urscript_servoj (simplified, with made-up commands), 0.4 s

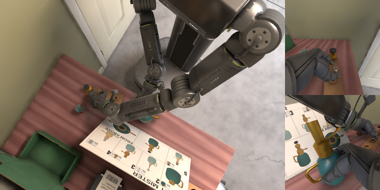R joints -3 2 -53 80 -67 -37 147, 396 105 44, 44 72 -54, 85 -52 0, 68, tips 12 -3 105, 18 77 106, 4 78 106, -10 77 103, -24 76 92. L joints 36 -4 -51 39 82 -47 -32, 462 -123 32, -45 -40 -80, -67 74 0, 15, tips 12 -20 104, 12 -59 105, 5 -37 63, -8 -34 56, -18 -33 50. Torso joints 895. Base. Camera 471 153 1106, -12 -11 -99, -67 74 0
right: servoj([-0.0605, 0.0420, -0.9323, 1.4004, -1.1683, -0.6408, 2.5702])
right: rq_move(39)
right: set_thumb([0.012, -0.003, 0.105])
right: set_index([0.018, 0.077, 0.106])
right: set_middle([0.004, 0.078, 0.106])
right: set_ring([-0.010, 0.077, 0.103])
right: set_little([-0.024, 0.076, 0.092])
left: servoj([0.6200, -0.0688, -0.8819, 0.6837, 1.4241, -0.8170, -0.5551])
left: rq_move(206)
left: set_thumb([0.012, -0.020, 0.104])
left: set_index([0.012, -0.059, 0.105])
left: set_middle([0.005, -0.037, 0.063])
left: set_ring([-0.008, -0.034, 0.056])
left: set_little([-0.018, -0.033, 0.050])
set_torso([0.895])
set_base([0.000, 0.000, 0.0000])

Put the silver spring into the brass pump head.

right: servoj([-0.0597, 0.0427, -0.9316, 1.3965, -1.1713, -0.6376, 2.5784])
right: rq_move(87)
right: set_thumb([0.013, 0.042, 0.101])
right: set_index([0.016, 0.051, 0.104])
right: set_middle([0.004, 0.065, 0.105])
right: set_ring([-0.010, 0.070, 0.103])
left: servoj([0.6251, -0.0721, -0.9004, 0.6667, 1.4475, -0.8050, -0.5675])
left: set_middle([0.005, -0.037, 0.062])
left: set_ring([-0.008, -0.033, 0.055])
set_base([0.000, 0.000, -0.0001])
